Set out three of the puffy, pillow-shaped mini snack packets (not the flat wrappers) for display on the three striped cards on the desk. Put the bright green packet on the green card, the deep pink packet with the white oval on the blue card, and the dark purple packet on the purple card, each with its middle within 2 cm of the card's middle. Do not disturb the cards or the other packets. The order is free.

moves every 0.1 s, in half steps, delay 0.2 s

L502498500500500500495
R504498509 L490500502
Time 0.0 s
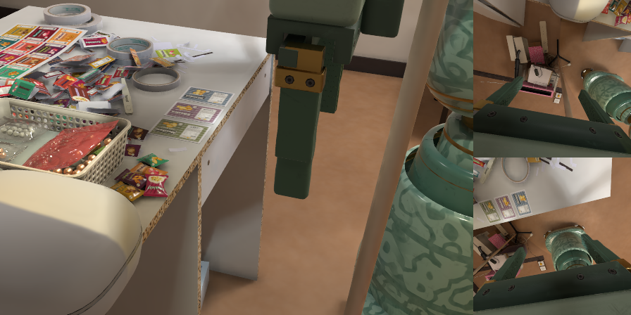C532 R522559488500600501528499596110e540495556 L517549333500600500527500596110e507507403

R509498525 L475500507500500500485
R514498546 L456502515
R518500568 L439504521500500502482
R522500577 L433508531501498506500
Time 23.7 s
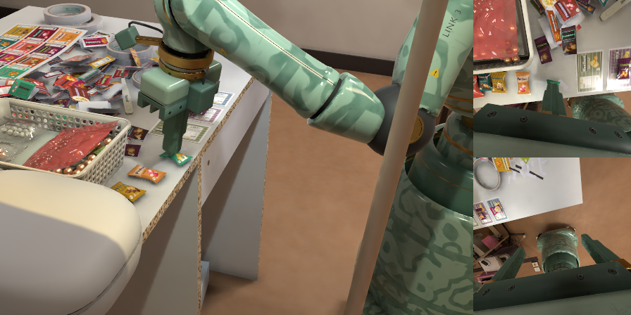C532 R529559512501600501528499596110e549493580 L482602419484598509558502581000e555581405

L512492491497500497500
L510496492497500497500
L507498494
L503500497500500498500
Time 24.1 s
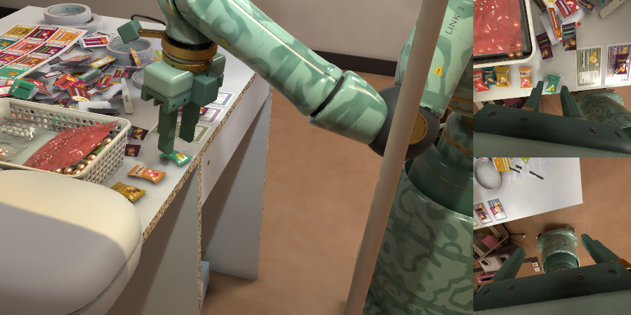C532 R529559511501600501528499596110e549493580 L484600418486599507558502581034e554579400

L502500500
hold
hold
L502510502
L503524503
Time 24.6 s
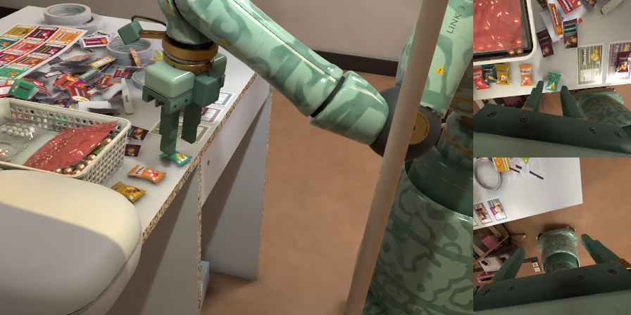C532 R529559512501600501528499596110e549493580 L485600417487599507558502581034e554579399

L501528504500498500500
L500524502
L500512502
hold
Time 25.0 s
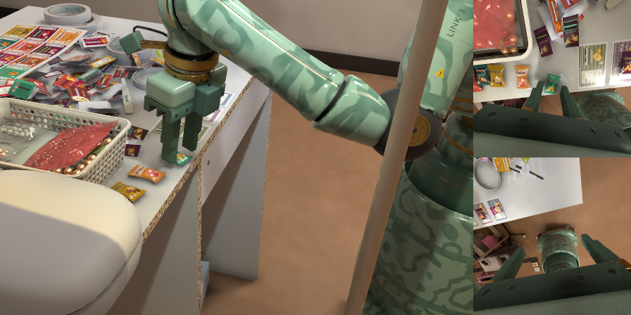C532 R529559512501600501528499596110e549493580 L485604418487599507558501582034e556581403

L500502502
L500502502500500500496
hold
L500502500500500500496
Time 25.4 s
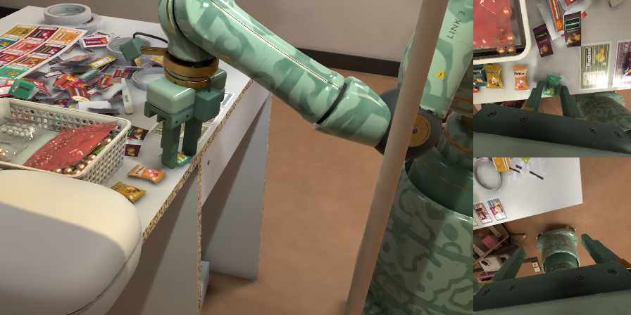C532 R529559511501600501528499596110e549493580 L485605418487599507557502582034e557581404

hold
L500502498500500502496
hold
L500498498500500500496
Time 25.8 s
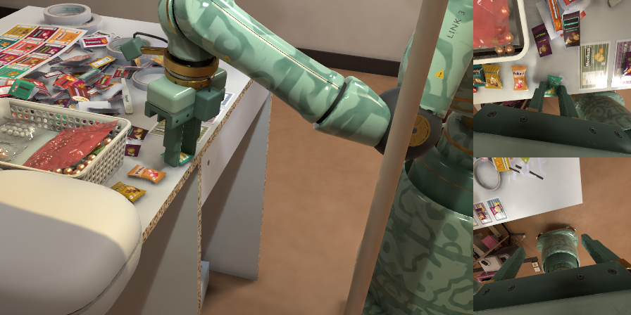C532 R530559512501600501529499596110e549493580 L485605418488599507557501582026e557581404

L500484498
L500468500
L502462500
L504466499
